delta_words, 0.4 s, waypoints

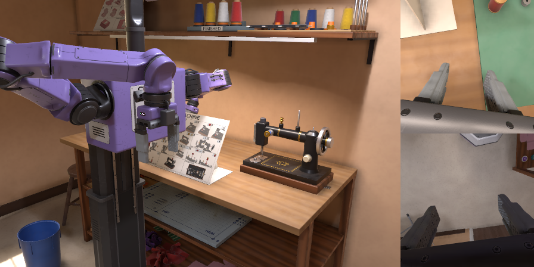R -103 291 802, 0 100 0, 63 0 78, 94. L -89 512 1849, -36 91 -22, -51 1 86, 57. Base. Camera 1445, 0 29 96, 100 -1 0

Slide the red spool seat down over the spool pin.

R right 0 L right 0 B471500500
